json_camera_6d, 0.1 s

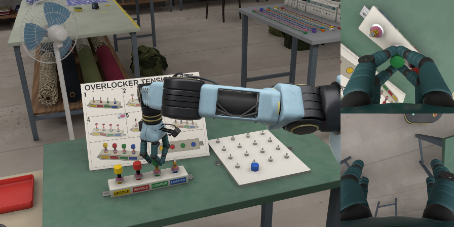R 854 -81 1221, 5 91 42, -100 4 5, 112, tips 19 -66 131, 19 66 131, -19 66 131, -19 -66 131. L -44 143 1300, 6 90 43, -51 40 -77, 0, tips 19 5 131, 19 -7 132, -19 -5 131, -19 8 131. Base. Camera 770, -5 -90 -42
{"right": {"position": [0.854, -0.081, 1.221], "rotation": [-0.027, 0.423, -0.906, -0.998, 0.038, 0.047], "gripper": 0.112, "thumb": [0.019, -0.066, 0.131], "index": [0.019, 0.066, 0.131], "middle": [-0.019, 0.066, 0.131], "ring": [-0.019, -0.066, 0.131]}, "left": {"position": [-0.044, 0.143, 1.300], "rotation": [0.859, 0.170, -0.482, -0.508, 0.396, -0.765], "gripper": 0.000, "thumb": [0.019, 0.005, 0.131], "index": [0.019, -0.007, 0.132], "middle": [-0.019, -0.005, 0.131], "ring": [-0.019, 0.008, 0.131]}, "base": [0.000, 0.000, 0.000]}

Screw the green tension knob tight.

{"right": {"position": [0.854, -0.081, 1.221], "rotation": [-0.027, 0.424, -0.905, -0.998, 0.037, 0.047], "gripper": 0.112, "thumb": [0.019, -0.066, 0.131], "index": [0.019, 0.066, 0.131], "middle": [-0.019, 0.066, 0.131], "ring": [-0.019, -0.066, 0.131]}, "left": {"position": [-0.044, 0.143, 1.300], "rotation": [0.408, 0.370, -0.835, -0.911, 0.222, -0.347], "gripper": 0.000, "thumb": [0.019, -0.002, 0.128], "index": [0.019, 0.005, 0.126], "middle": [-0.019, 0.005, 0.127], "ring": [-0.019, -0.002, 0.126]}, "base": [0.000, 0.000, 0.000]}
